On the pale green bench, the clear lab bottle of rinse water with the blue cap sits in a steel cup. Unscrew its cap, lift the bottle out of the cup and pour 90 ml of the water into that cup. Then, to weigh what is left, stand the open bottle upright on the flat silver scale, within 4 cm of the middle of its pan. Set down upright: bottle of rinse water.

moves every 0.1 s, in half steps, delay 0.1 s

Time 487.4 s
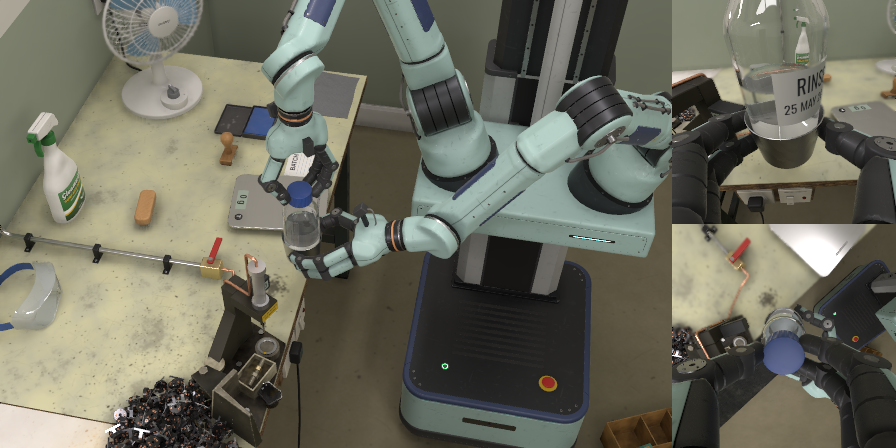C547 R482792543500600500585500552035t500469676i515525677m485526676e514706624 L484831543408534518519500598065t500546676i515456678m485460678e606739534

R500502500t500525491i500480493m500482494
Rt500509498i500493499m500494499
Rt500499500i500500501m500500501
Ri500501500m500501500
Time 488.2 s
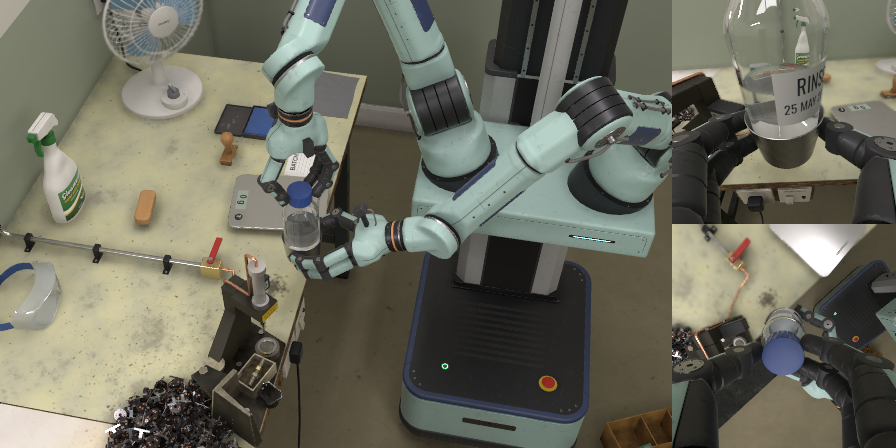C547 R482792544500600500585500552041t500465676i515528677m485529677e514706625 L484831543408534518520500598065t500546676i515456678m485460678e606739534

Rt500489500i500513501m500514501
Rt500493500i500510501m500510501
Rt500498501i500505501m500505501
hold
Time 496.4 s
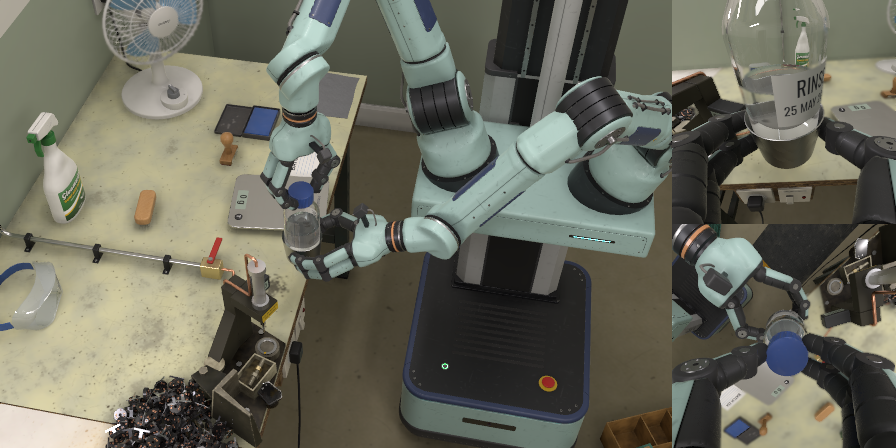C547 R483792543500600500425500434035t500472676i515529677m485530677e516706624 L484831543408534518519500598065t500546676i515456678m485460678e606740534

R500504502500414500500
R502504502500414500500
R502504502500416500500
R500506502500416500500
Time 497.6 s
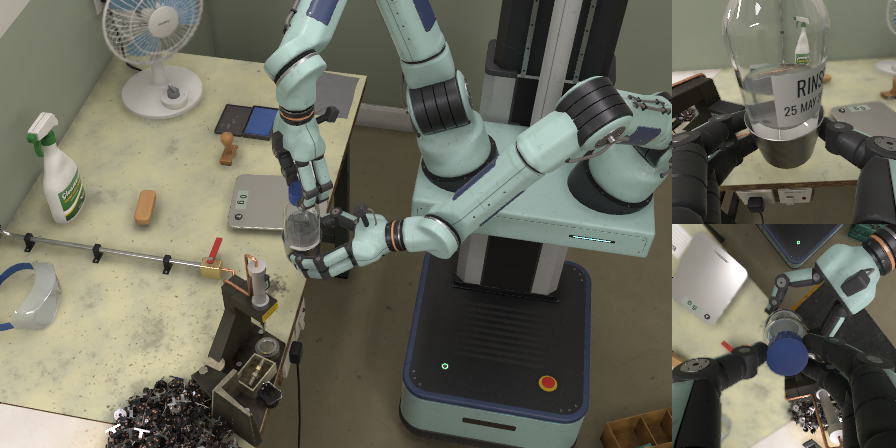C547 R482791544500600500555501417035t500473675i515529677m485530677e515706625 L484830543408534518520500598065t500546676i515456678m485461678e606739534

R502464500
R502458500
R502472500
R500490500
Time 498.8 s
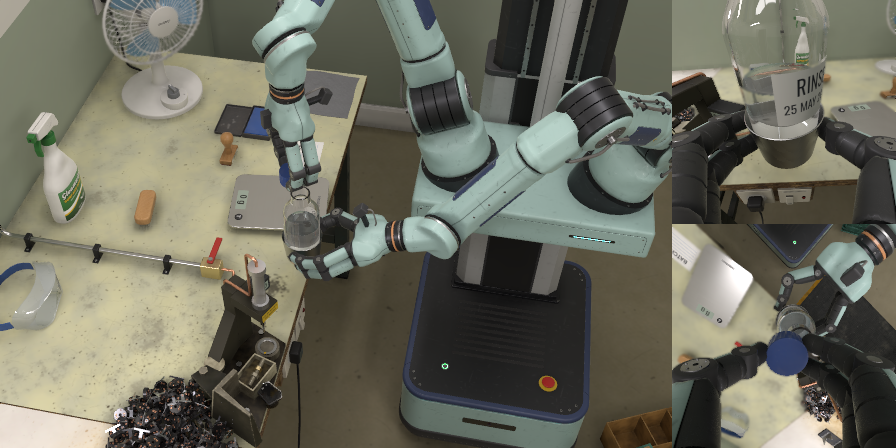C547 R476783549500600500542500409035t500472675i515529677m485530677e516706628 L484831543408534518520500598065t500546676i515456678m485460678e606740534

R453500538500536500500
R450510542500538500500e494504513
R450522544500538500500
R448536544500538500500
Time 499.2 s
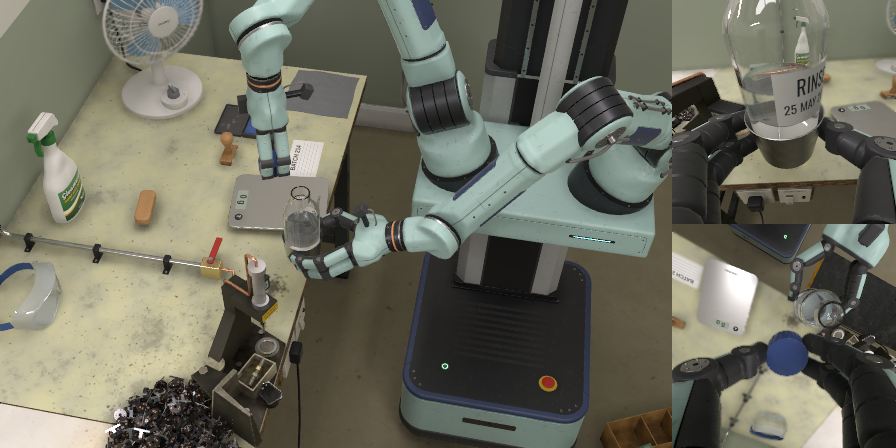C547 R466785558500600500516500401035t500472675i515529677m485530677e515707631 L484831543408534518520500598065t500546676i515456678m485460678e606739534

R448544545500538502500
R450548544500538502500
R450550544500538502500
R448550544500540500500
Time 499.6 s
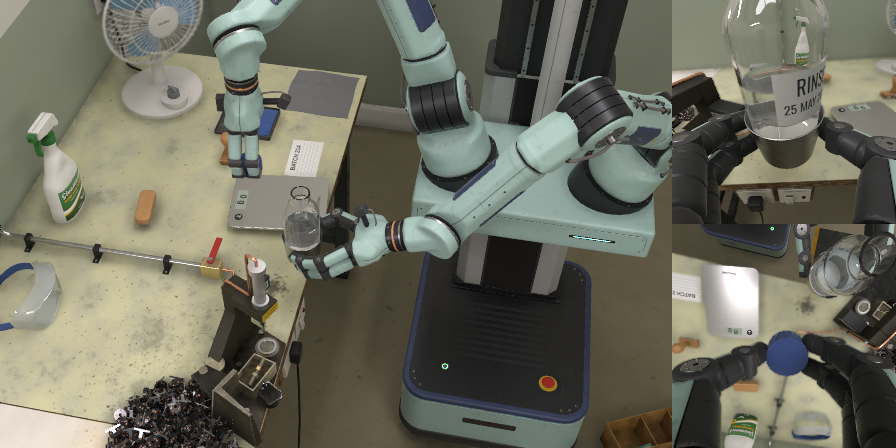C547 R454795567500600500487500401035t500472675i515529677m485530677e515707629 L484831543408534518520500598065t500546676i515456678m485460678e606739534

R448550544500538500500
R448550544500538502500
R448550544500538502500
R450550544500538502500
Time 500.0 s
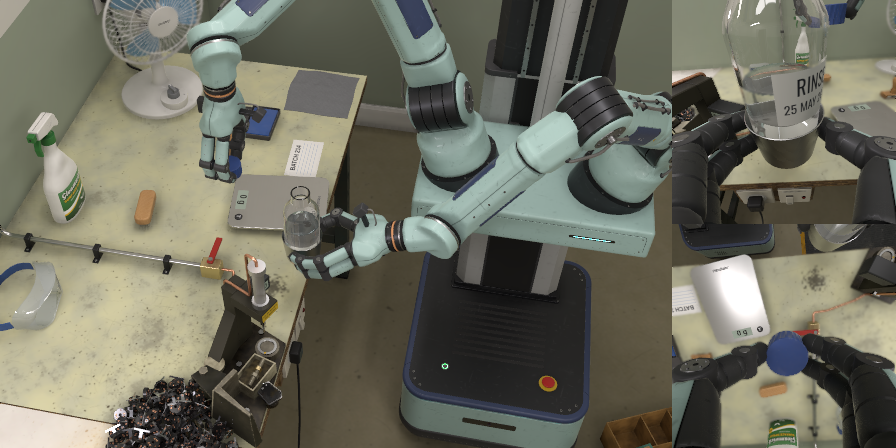C547 R443806576501600500459500409035t500472675i515529677m485530677e512707622 L484831543408534518520500598065t500546676i515456678m485460678e606739534

R448550544500538502500
R448550544500540502500
R448550544500538502500
R450550544500538502500
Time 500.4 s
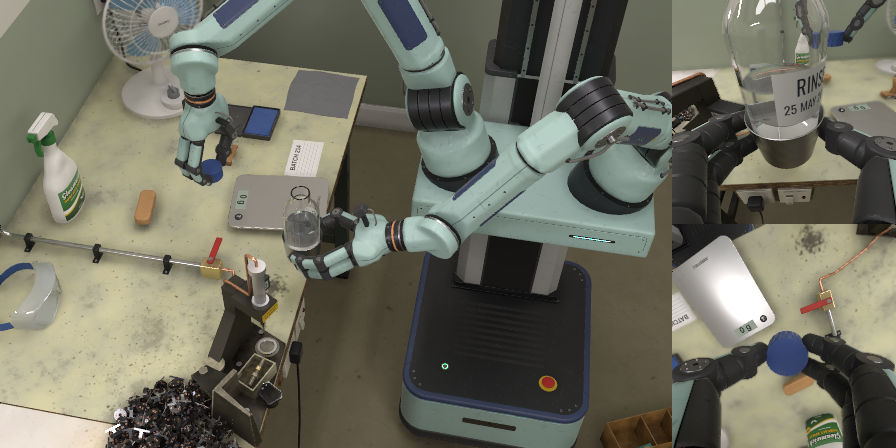C547 R432817585500600500435500424035t500472675i515529677m485530677e507709611 L484831543408534518520500598065t500546676i515456678m485460678e606739534

R450550544500538502500
R450554544500538502500
R452558540500538502500
R457564537500540502500
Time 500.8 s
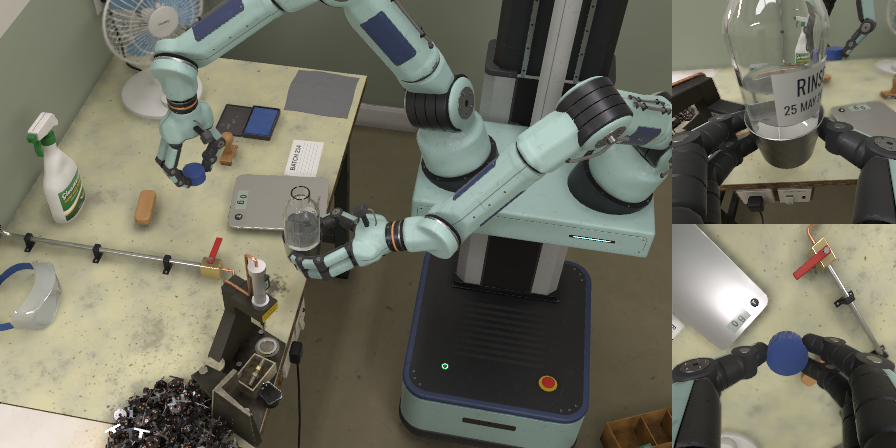C547 R421829594500600500416501446035t500472675i515529677m485530677e498716599 L484831543408534518520500598065t500546676i515456678m485460678e606739534

R464572531500538502500
R477582519500534502500
R489588509500530502500
R498580502500522502500
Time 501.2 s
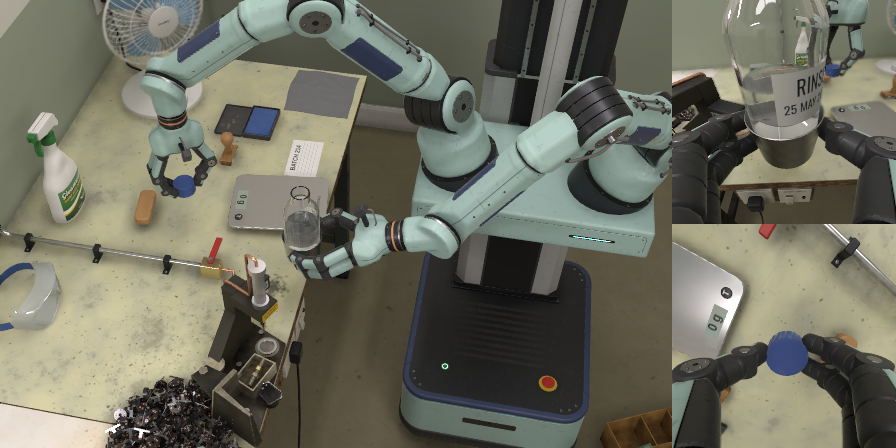C547 R415847599501600500405501469035t500472675i515529677m485530677e487726591 L484831543408534518520500598065t500546676i515456678m485460678e606739534

R500570500500514502500
R502556498500508502500e478528481
R502542498e484522486
R502526498e489514494
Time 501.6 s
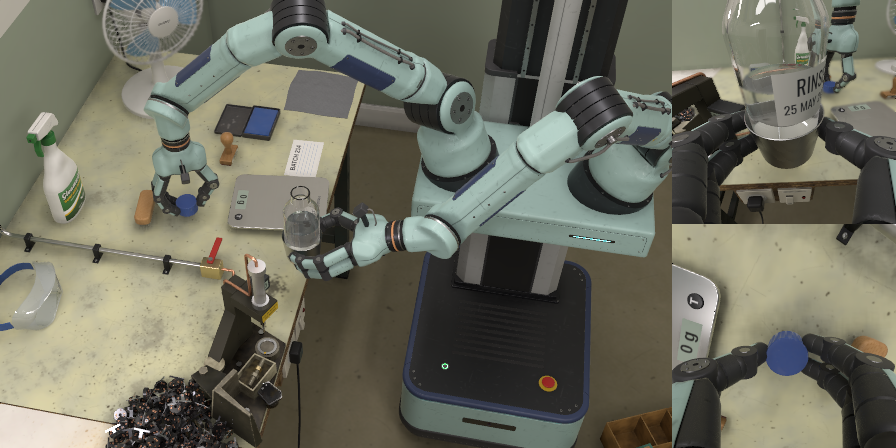C547 R415859599500600501403500477035t500472675i515529677m485530677e482733587 L484831543408534518520500598065t500546676i515456678m485460678e606739534

R502516500e494508499
Re498504500
hold
hold
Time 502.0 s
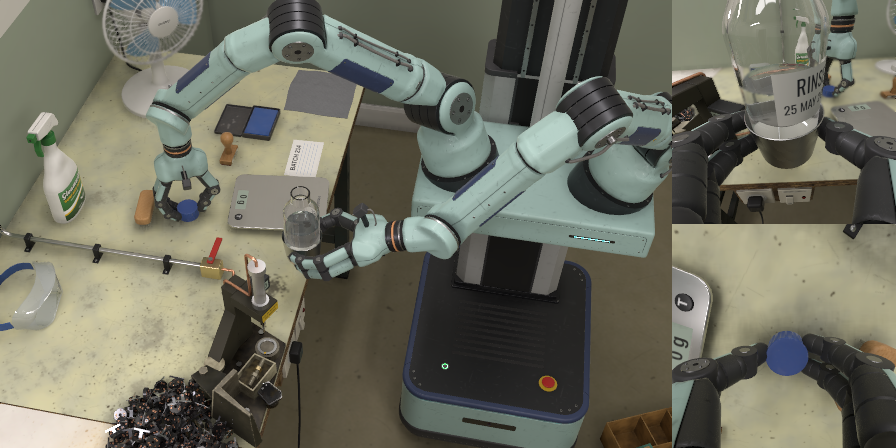C547 R415861599500600501403500476035t500472675i515529677m485530677e481734587 L484831543408534518520500598065t500546676i515456678m485460678e606740534

R502498500498500500500
hold
hold
R500498500502500500500t500523492i500480493m500480494
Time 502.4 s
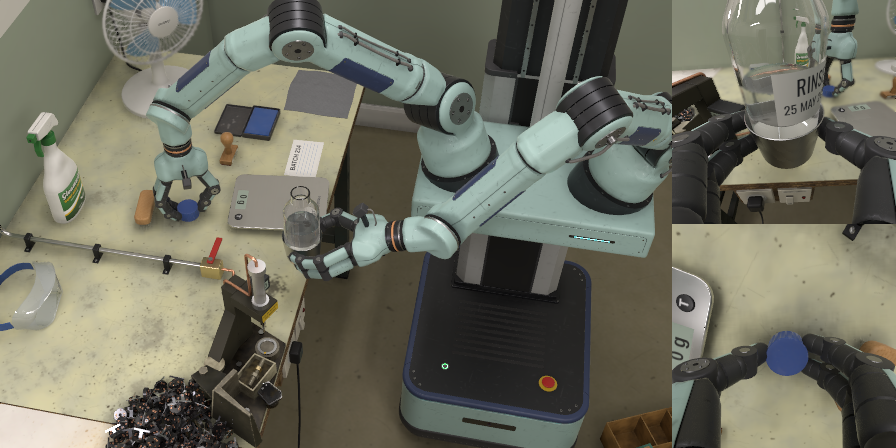C547 R415861599500600500403500476035t500472676i515529677m485530677e481734587 L484831543408534518520500598065t500546676i515456678m485460678e606740534

R500496500504500501500t500507498i500494499m500494499
R500496498504500501500t500499500i500501500m500501500
hold
hold
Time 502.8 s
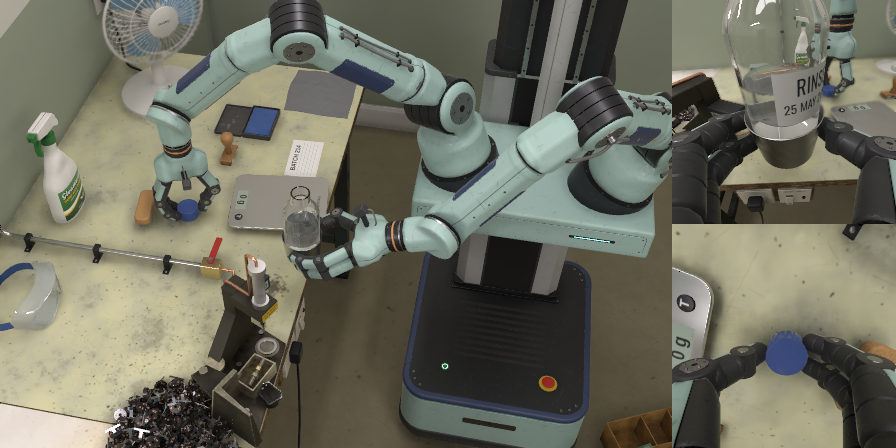C547 R415861599500600502403500476039t500470676i515531678m485532678e482734586 L484831543408534518520500598065t500546676i515456678m485460678e606740534

Rt500500499i500501500m500501500
Rt500498500i500503500m500503500
Rt500492500i500507500m500507500
R500494502498500500500t500486501i500511500m500511500
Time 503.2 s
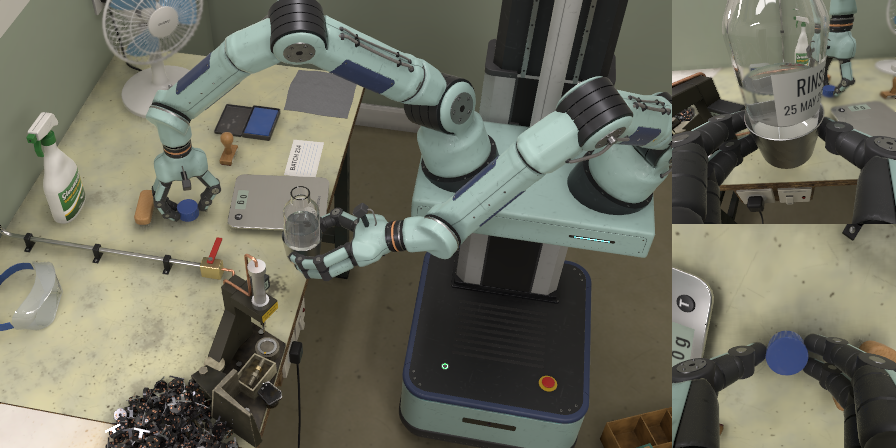C547 R415861599500600502403500476045t500467676i515534678m485535678e482734586 L484831543408534518520500598065t500546676i515456678m485460678e606740534

R500488502496500499500t500486501i500511500m500512500
R502478502t500488500i500511500m500511500
R502466500498500500500t500490500i500511500m500511500
R502452498492500499500t500490500i500511500m500511500
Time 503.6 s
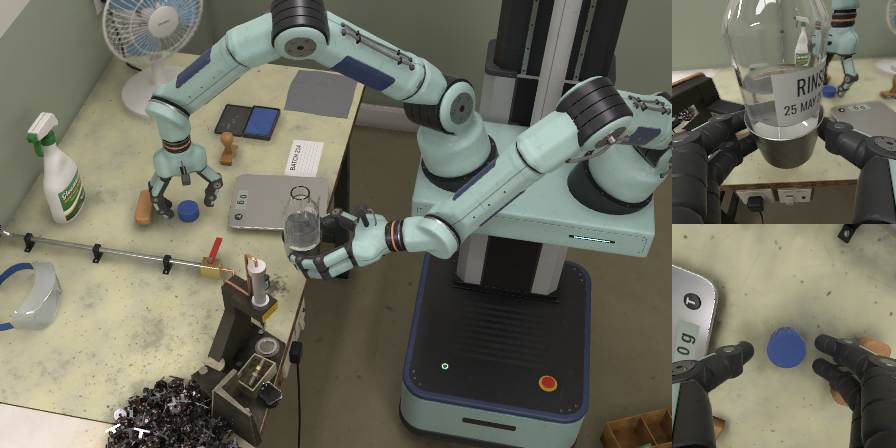C547 R415857599500600500403500476075t500451676i515548678m485549678e483731588 L484831543408534519520500598065t500546676i515456678m485460678e606740534

R504436501482502498500t500489500i500511500m500511500
R514422500473502494500t500489500i500511500m500511500
R527414494467502492500t500489500i500512500m500512500
R545420484463502491500t500492500m500508500
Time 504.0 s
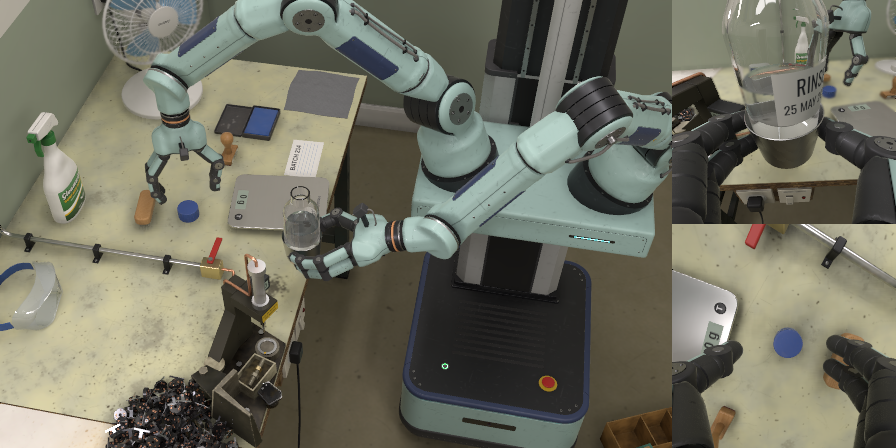C547 R418841598503598483402499478103t500437677i515562678m485563678e489723600 L484831543408534519520500598065t500546676i515456678m485460678e606740534

R559430478463502493500t500495500m500504500
R570442471461502493500
R579450468461502491500
R581454466461502491500
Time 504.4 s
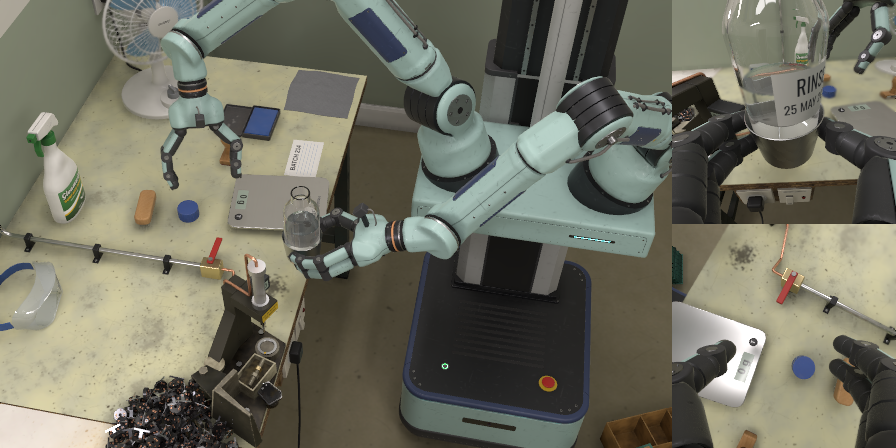C547 R432828592507590457402498480112t500432677i515566678m485567678e499714613 L484831543408534519520500598065t500546676i515456678m485460678e606740534

R583454465459502491500
R583454465459502491500
R583456467461502491500
R583456467461502491500
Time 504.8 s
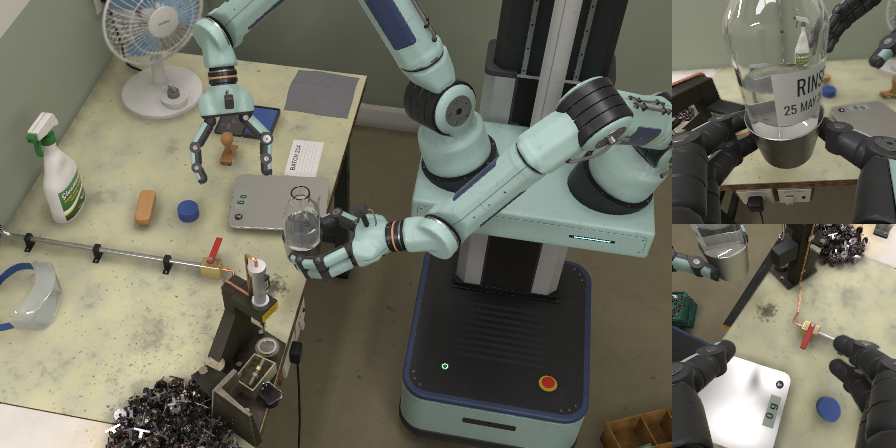C547 R449818584510574433402498482112t500432677i515566678m485567678e509708622 L484831543408534519520500598065t500546676i515456678m485460678e606740534

R583456465459502491500
R583456465459500491500
R581458466461500491500
R573462469465502491500
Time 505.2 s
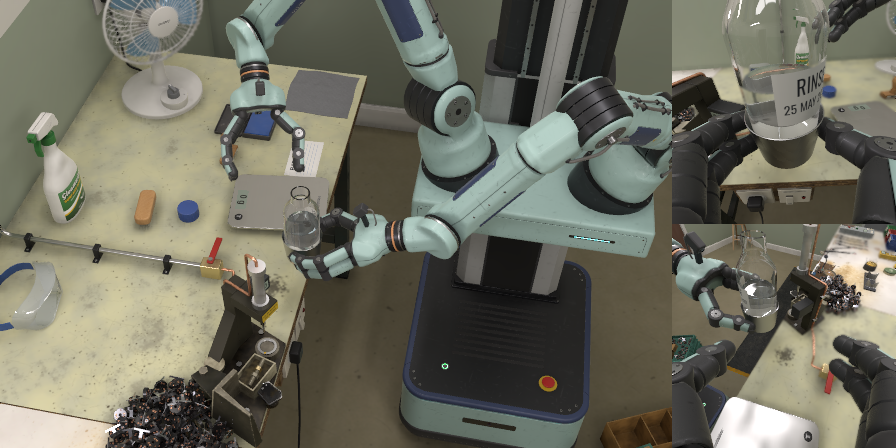C547 R467808577513551415401499484112t500432677i515566678m485567678e517706628 L484831543408534519520500598065t500546676i515456678m485460678e606740534

R562468474471502494500
R547476480476500495500
R534482484482498496500
R519490490
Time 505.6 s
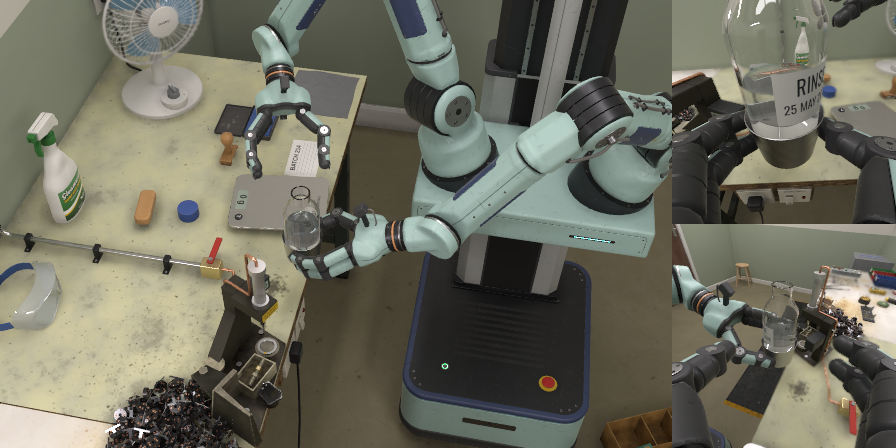C547 R477802572513535407401499486112t500432677i515566678m485567678e519705631 L484831543408534519520500598065t500546676i515456678m485460678e606740534

hold
hold
hold
hold
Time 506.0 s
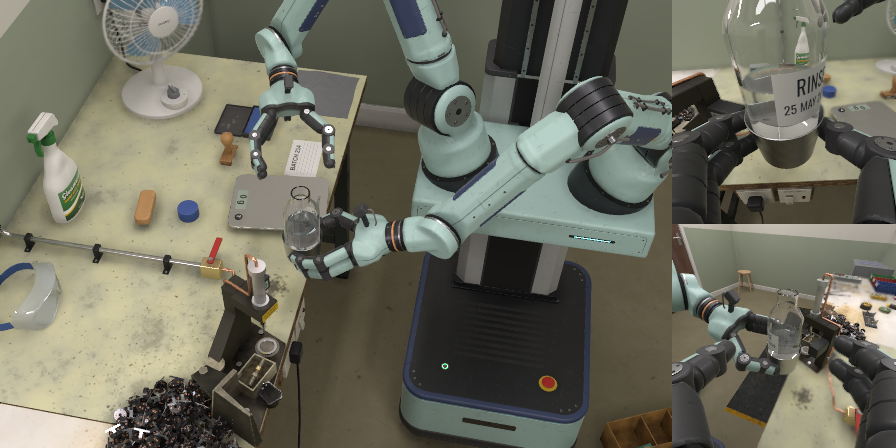C547 R478802572514534407401500485112t500432677i515566678m485567678e519705631 L484831543408534518520500598065t500546676i515456678m485460678e606740534

hold
R503506480t500507500i500497500m500497500
R506514458t500508500i500495500m500495500
R510522441t500506500i500495500m500495500
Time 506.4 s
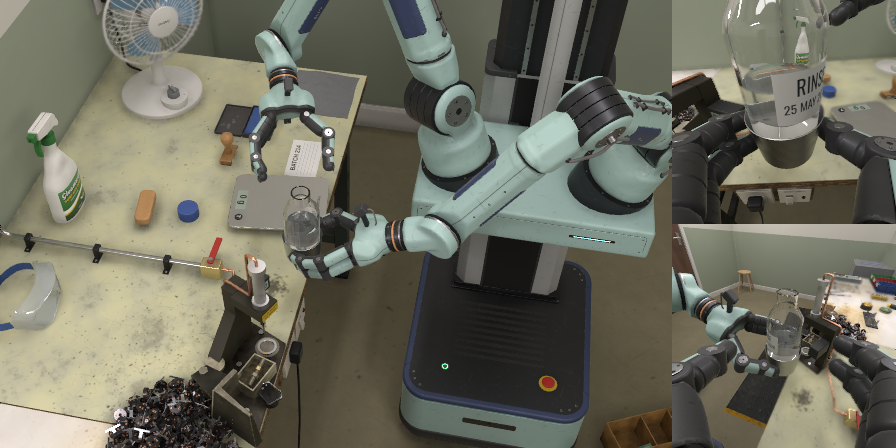C547 R479803568514534407401500485104t500438677i515564678m485564678e518705630 L484831543408534518520500598065t500546676i515456678m485460678e606740534

R511524435t500501500i500495500m500495500
R511524431i500495500m500495500
R511524435500502500500t500501500i500495500m500495500
R510520443t500502500i500495500m500495500
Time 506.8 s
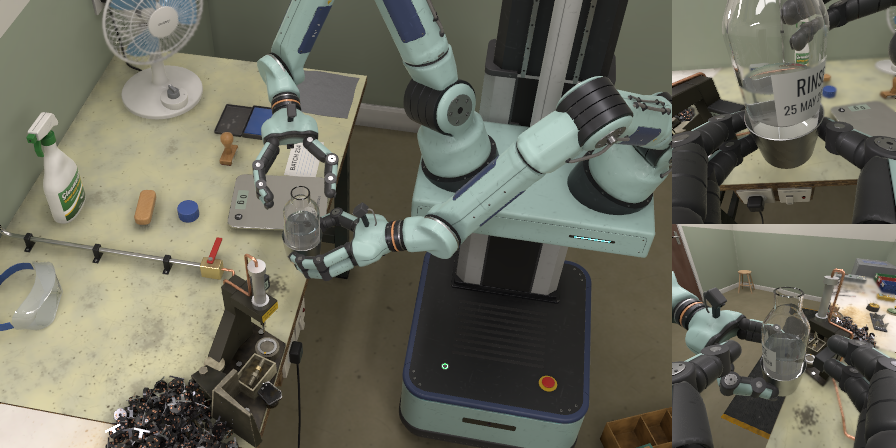C547 R481809553514534407401500485097t500439677i515558678m485558678e513707625 L484831543408534518520500598065t500546676i515456678m485460678e606740534

R508516455t500503500i500495500m500495500
R506510467t500503500i500495500m500495500
R505508478t500503500i500495500m500495500
R503504490t500503500i500495500m500495500
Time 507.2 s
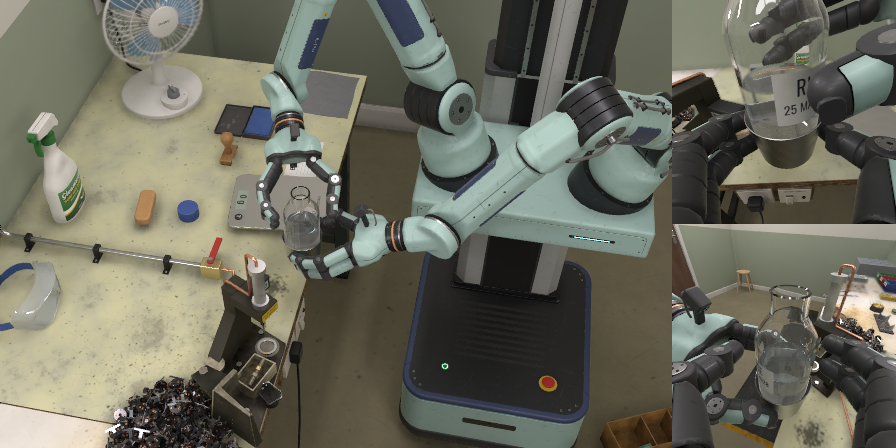C547 R482811546514534407401500485088t500442677i515552678m485552678e510708621 L484831543408534518520500598065t500546676i515456678m485460678e606740534

Rt500504500i500495500m500495500
Rt500504500i500495500m500495500
Rt500505500i500495500m500495500
Rt500505500i500495500m500495500
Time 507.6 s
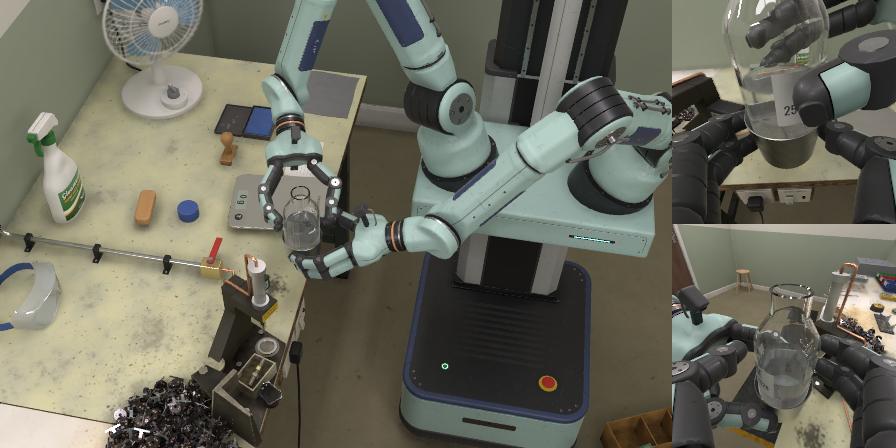C547 R482812545514534407401500485077t500447677i515546678m485547678e510708621 L484831543408534518520500598065t500546676i515456678m485460678e606740534

Rt500505500i500495500m500495500
Rt500505500i500495500m500501500
Rt500505500i500495500m500501500
Rt500505500i500501500
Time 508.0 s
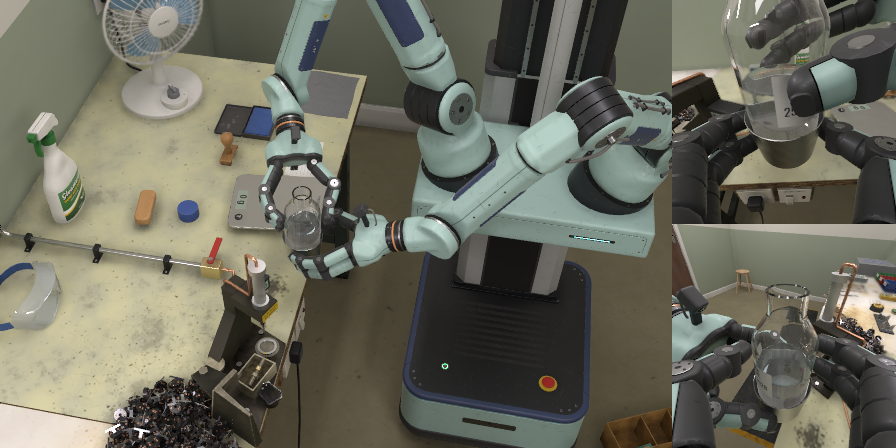C547 R482812545514534407401500485068t500454677i515542678m485546678e510708621 L484831543408534518520500598065t500546676i515456678m485461678e606740534

Rt500505500i500501500
Rt500505500
Rt500506499i500493499m500494499
Rt500519495i500482496m500483497
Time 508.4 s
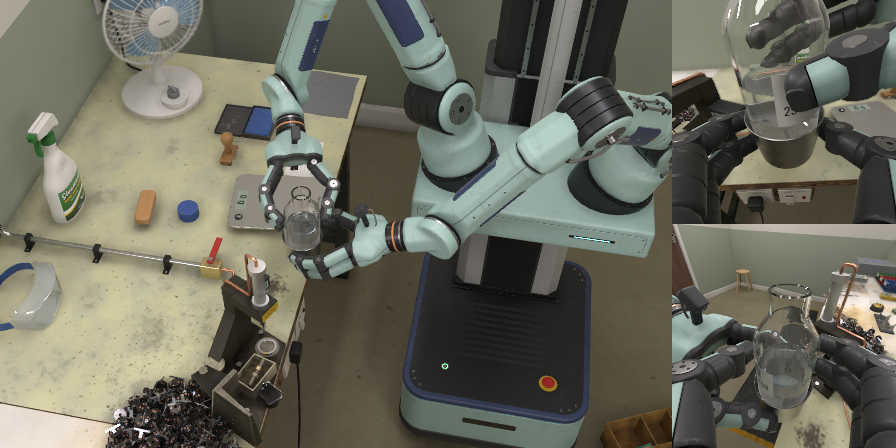C547 R482812545514534407401500485065t500457677i515544678m485546678e510708621 L484831543408534518520500598065t500546676i515456678m485461678e606740534

Rt500532490i500472493m500473494
R500494500t500535488i500470492m500471493
R500490500t500536488i500469492m500470493
R502484500
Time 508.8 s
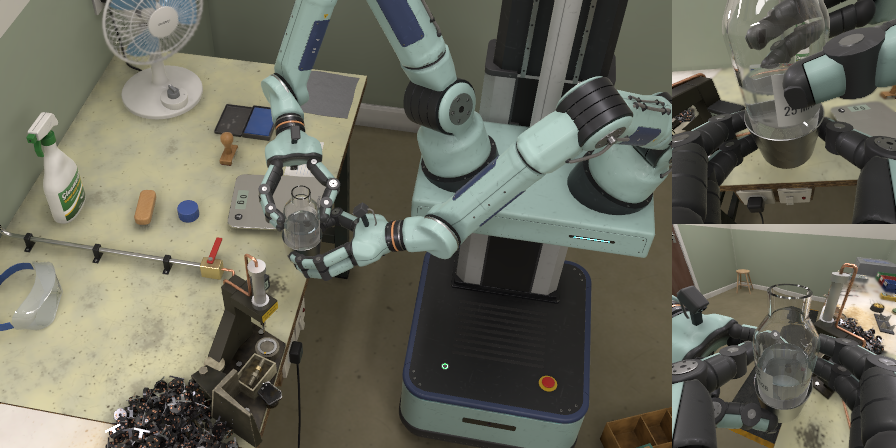C547 R482811545514534407401500485061t500459676i515542677m485544677e511708622 L484830543408534519520500598065t500546676i515457678m485461678e606739534

R502480500
R500476500
R500472500
R500462500
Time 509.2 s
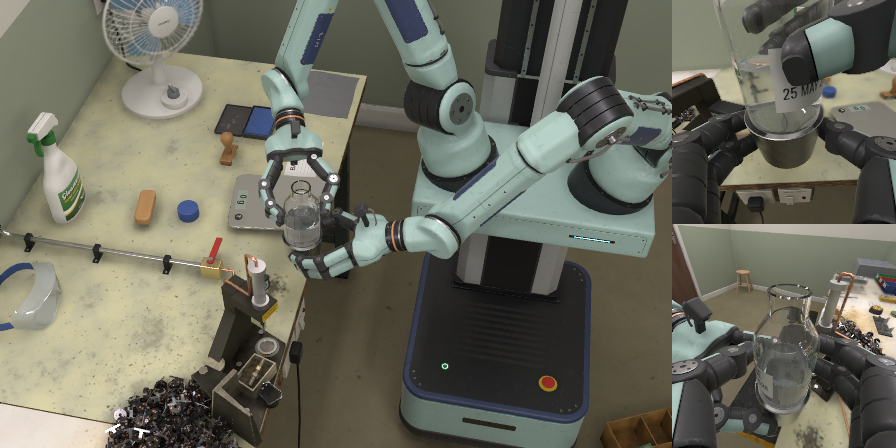C547 R482805545514534407401500485061t500459676i515542677m485544677e515706626 L484830543408534519520500598065t500546676i515456678m485460678e606740534

R502460500
R502472500
hold
hold
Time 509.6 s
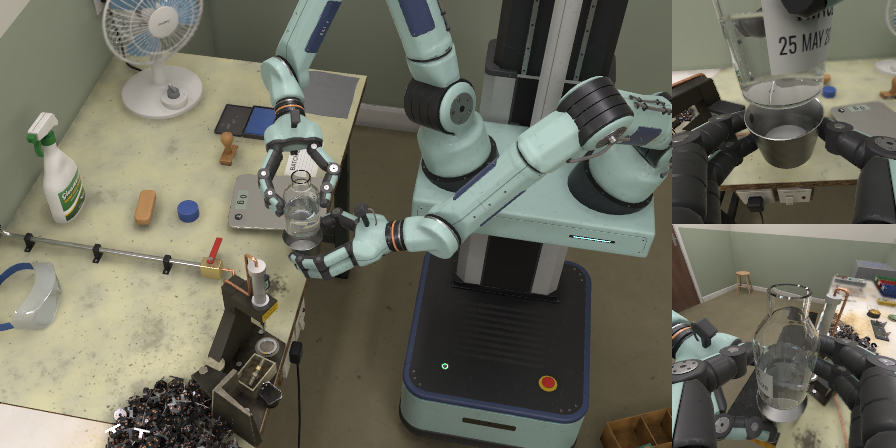C547 R482801545514534407401500485061t500459676i515542677m485544677e520705631 L484830543408534519520500598065t500546676i515456678m485460678e606740534

hold
hold
hold
Re496502512
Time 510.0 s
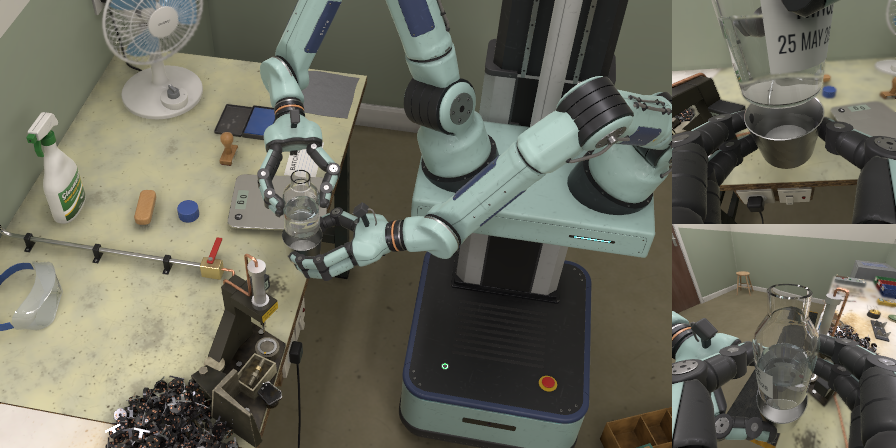C547 R482801545514534407401500485061t500459676i515542677m485544677e520705630 L484830543408534518520500598065t500546676i515456678m485460678e606739534

hold
Re498504518
hold
Re499504520
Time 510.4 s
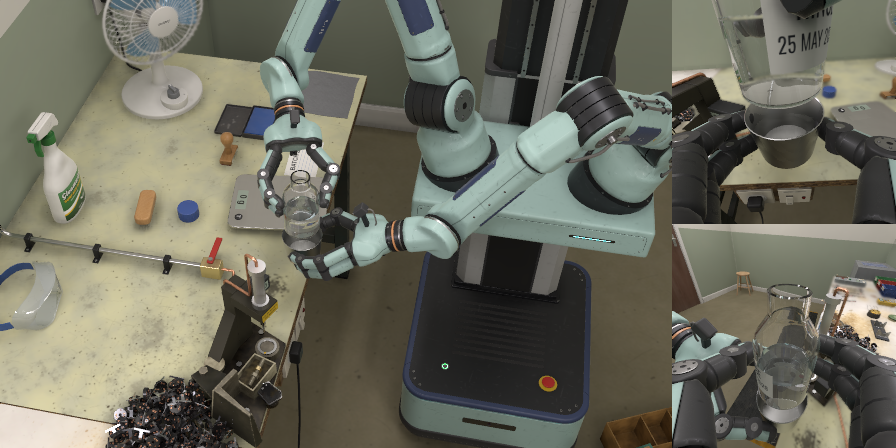C547 R482801545514534407401500485061t500459676i515542677m485543677e519705633 L484830543408534518520500598065t500546676i515456678m485460678e606739534

Re499506524
Re497506522
Re497506522
Re499506524
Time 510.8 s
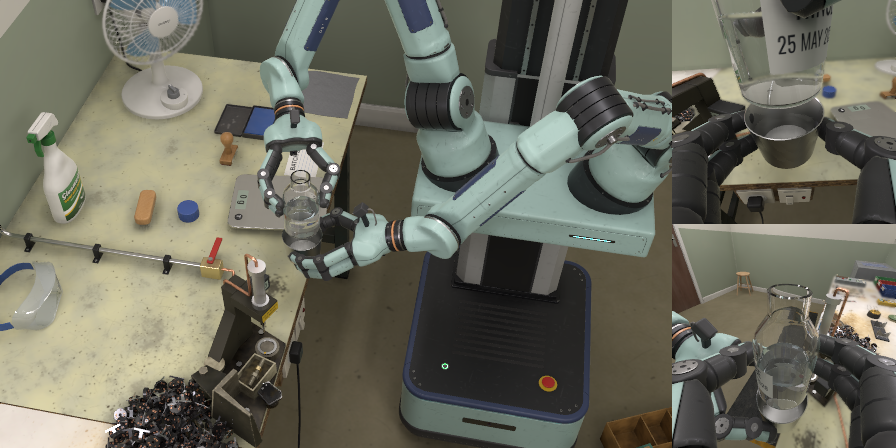C547 R482801545514534407401500485061t500459676i515542677m485544677e519707638 L484830543408534519520500598065t500546676i515456678m485460678e606739534

Re499508524
Re499510526
Re496510530
Re496512532
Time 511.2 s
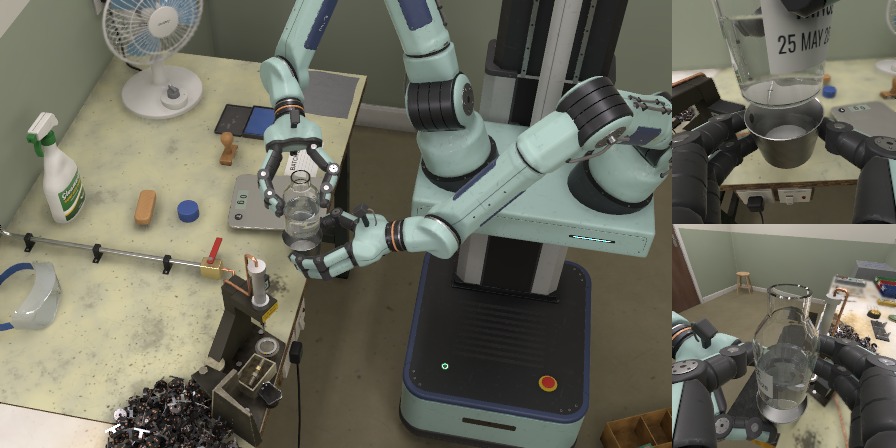C547 R482801545514534407401500485061t500459676i515542677m485543677e518708643 L484830543408534518520500598065t500546676i515456678m485460678e606739534

Re496512532
Re496514534
Re495516536
Re495518536
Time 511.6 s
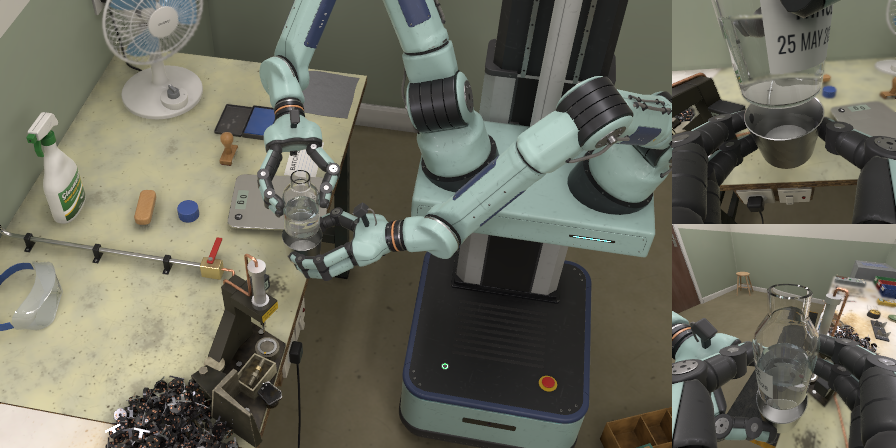C547 R482801545514534407401500485061t500459676i515542677m485543677e517711650 L484830543408534518520500598065t500546676i515456678m485460678e606739534

Re495518538
Re493520537
Re493522537
Re493524537
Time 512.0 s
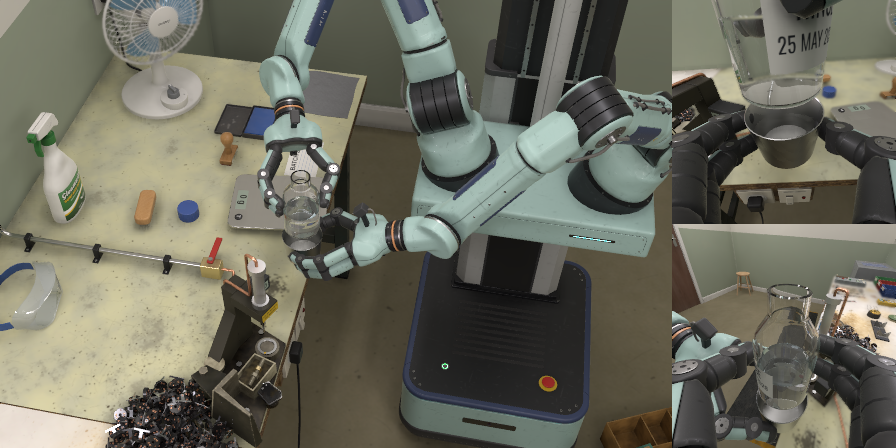C547 R482801545514534407401500485061t500459676i515542677m485543677e515716658 L484830543408534518520500598065t500546676i515456678m485460678e606739534

Re493524537
Re493524535
Re493526535
Re493526535
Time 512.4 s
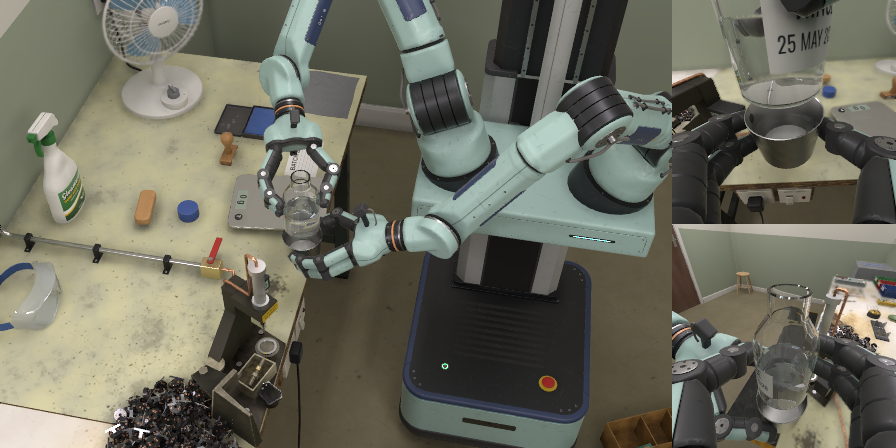C547 R482801545514534407401500485061t500459676i515542677m485543677e513721665 L484830543408534518520500598065t500546676i515456678m485460678e606739534

Re492526533
Re492526531
Re492526529
Re494526527
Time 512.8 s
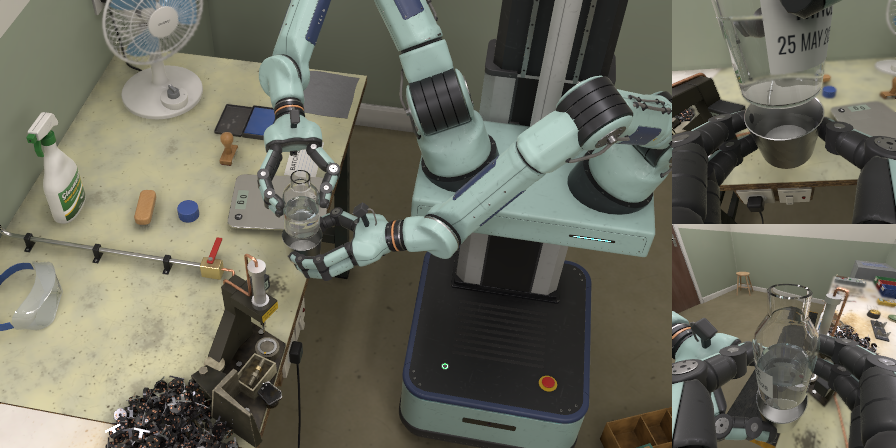C547 R482801545514534407401500485061t500459676i515542677m485543677e511727672 L484830543408534518520500598065t500546676i515456678m485460678e606739534

Re493526525
Re493526525
Re493526523
Re493526521
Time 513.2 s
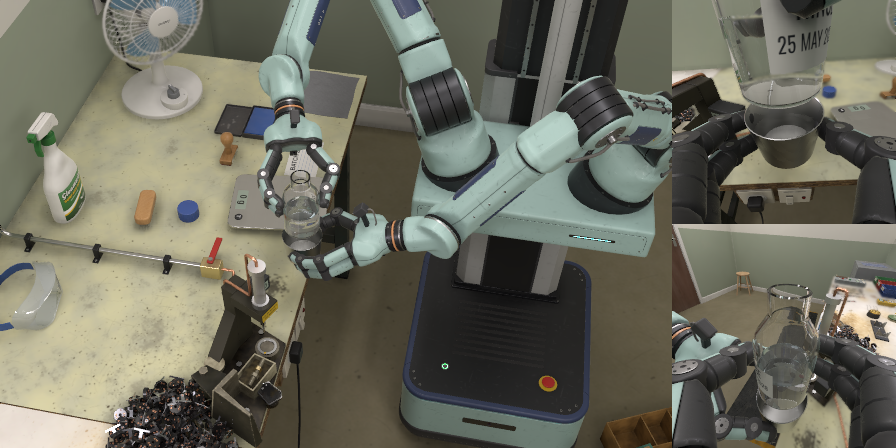C547 R482801545514534407401500485061t500459676i515542677m485543677e509733677 L484830543408534518520500598065t500546676i515456678m485460678e606739534

Re493526521
Re493524519
R496498501500500502500e492524517
R480496499497500506500e486528516
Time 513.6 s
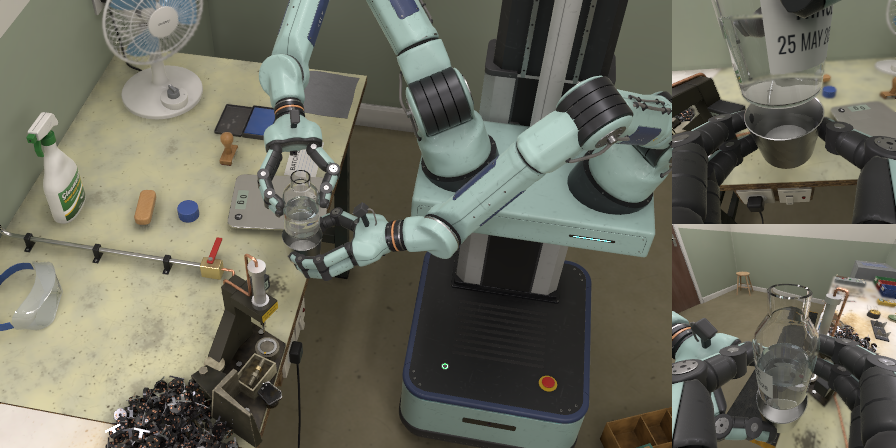C547 R482801545514534407401500485061t500459676i515542677m485543677e507738682 L484830543408534518520500598065t500546676i515456678m485460678e606739534

R462494497495500509500e479530509
R450498495495500520500 L500500500500500502500
R450500493496500530500
R450500493495502536500 L502500500500500502500
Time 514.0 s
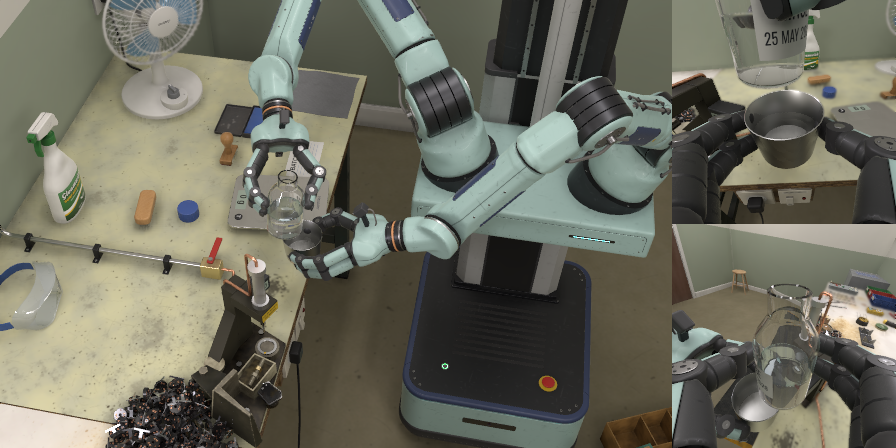C547 R472801544510533406402486485061t500459676i515542677m485543677e502744683 L484830543408533518520500598065t500546676i515456678m485460678e606740534

R452500496493502535500
R464508497495500536500 L500500500500500502500
R476514497495500536500 L500500500499500504500
R484516498495502536500
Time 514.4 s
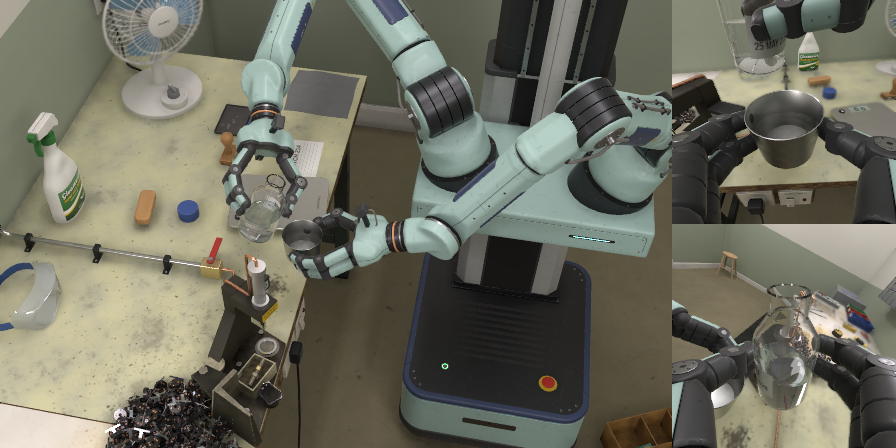C547 R464803543501530405409460486061t500459676i515542677m485543677e497754686 L484831543407532518520501598065t500546676i515456678m485460678e605740534

R488520498495502536500
R492520499495500536500
R492518499495500536500 L500498500500500502500
R492520499495500536500
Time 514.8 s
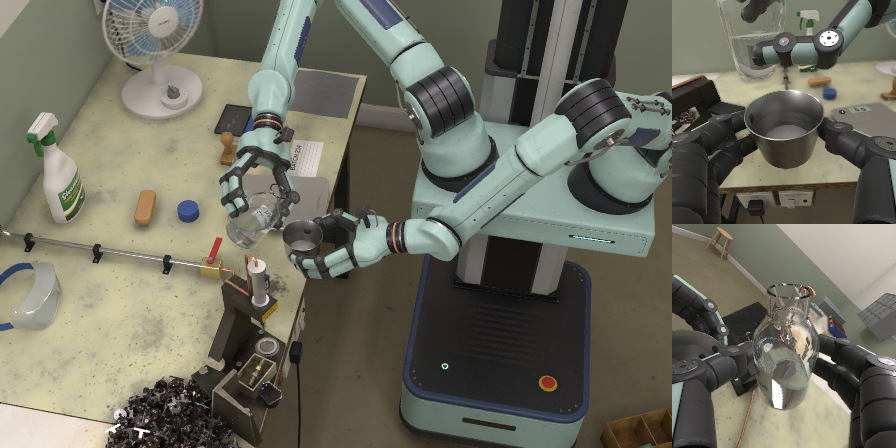C547 R461807542493525403423437489061t500459676i515542677m485543677e494767691 L484830543407531518520501598065t500546676i515456678m485460678e605740534

R494520499495500536500 L502500500
R494520501495500536500
R498520502495500536500
R500516500495500536500
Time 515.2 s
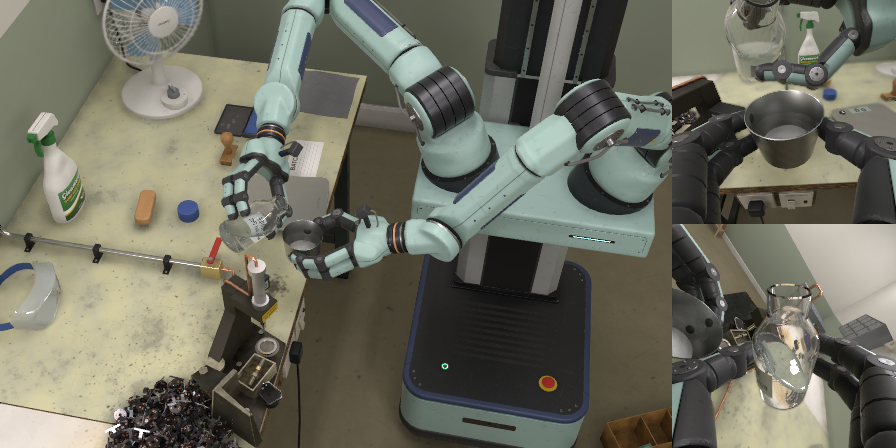C547 R460813542487518402446417492061t500459676i515541677m485543677e492782694 L484831543407531518520501598065t500546676i515456678m485460678e605741534

R500512500495500536500
R502510500496500534500
R504508501496500532500
R504504501497500520500
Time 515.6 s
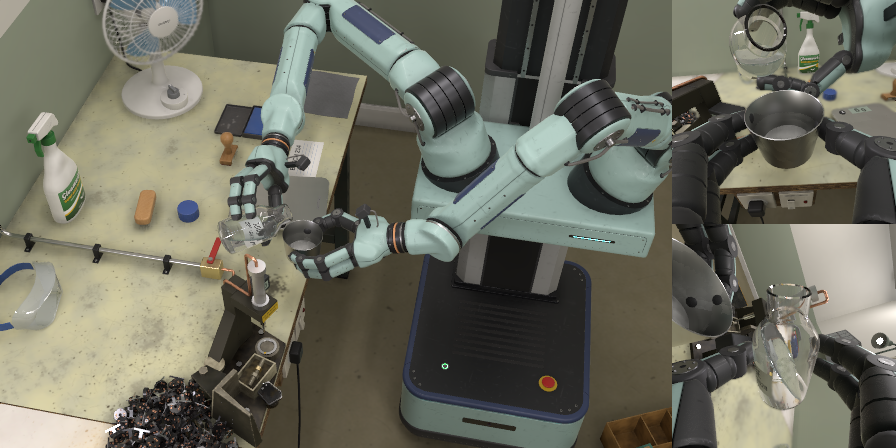C547 R460815542484512402465406495061t500459676i515541677m485543677e493796696 L484831543407531518520501598065t500546676i515456678m485460678e605741534

R502498500499500508500
hold
hold
hold
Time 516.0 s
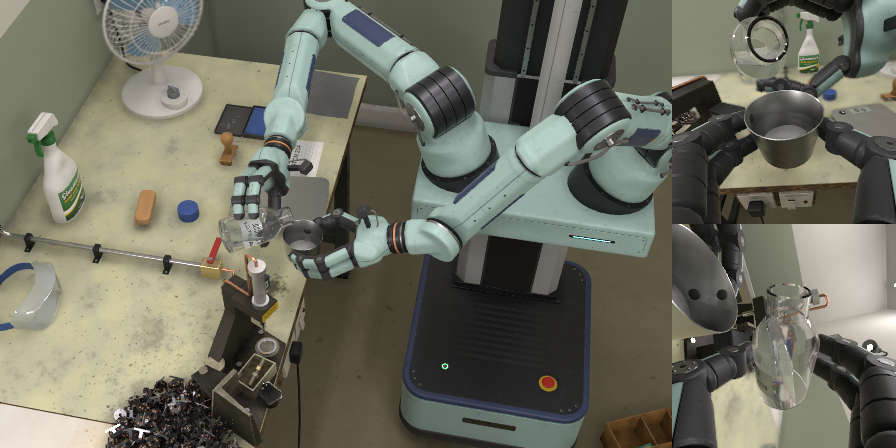C547 R460815542483511402468405495061t500459676i515541677m485543677e493797696 L484830543407531518520501598065t500546676i515456678m485460678e605741534

hold
hold
hold
hold
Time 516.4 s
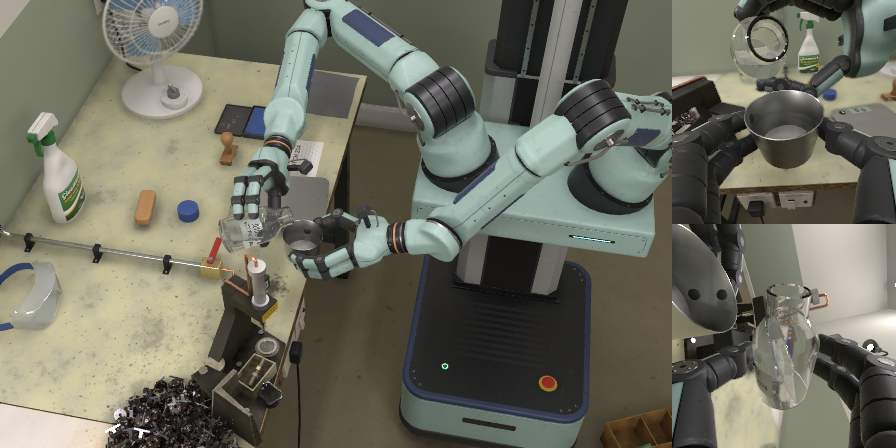C547 R460815542483511402468405495061t500459676i515541677m485543677e493797696 L484831543407531518520501598065t500546676i515456678m485460678e605741534

hold
hold
R502500500496500512500
R504500501495500524500
